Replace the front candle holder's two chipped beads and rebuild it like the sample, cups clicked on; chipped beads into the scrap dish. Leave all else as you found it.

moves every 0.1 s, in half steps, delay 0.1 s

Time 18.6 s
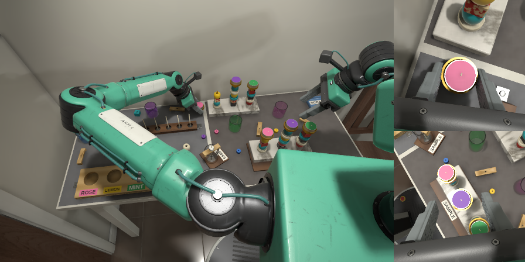C554 R572631366452587514527500596061e687564335 L492689421548587512525500403045e421600343

L501518499
L501508499
L501502496500502500513
hold
R501498499
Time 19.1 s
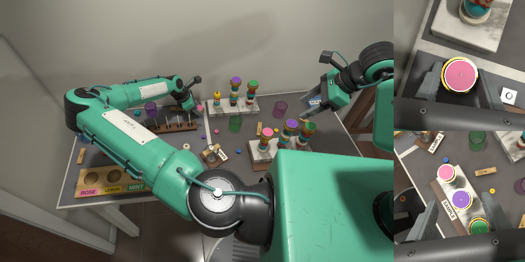C554 R572631366452587514527500596061e687564335 L492693421549587512524500403056e422602344

hold
hold
L501496499
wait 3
L501484499
L501466499
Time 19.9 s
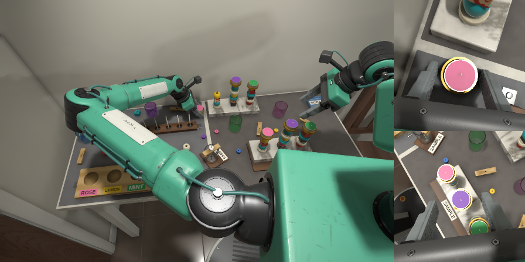C554 R572631366452587514527500596061e687564335 L492693421549587512524500403058e422602344

L507444498e497476494
L517428499
L533422503499500504500
L547426505498500511489
L557438509498500514500
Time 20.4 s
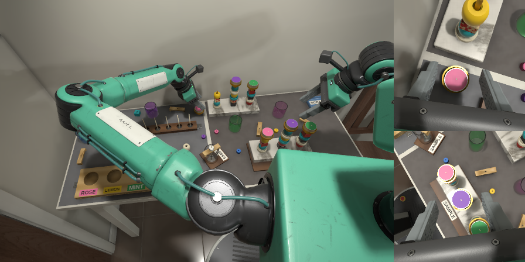C554 R572631366452587514527500596061e687564335 L495678422548587512524500403058e421596343

L564448510496500513500e545460546
L557460506496500510500e544466543
L544468505499500507500e535474532
L528482502500500506500
L514494499
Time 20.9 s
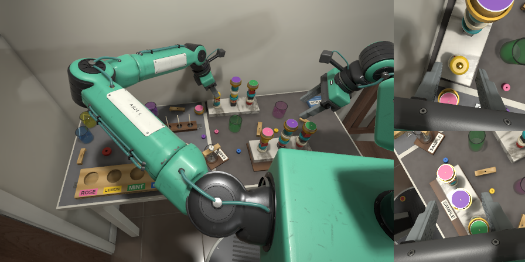C554 R572631367452587513527500596061e686564335 L510665425538592509524500403047e431586353

L507500498
hold
hold
hold
L500508497
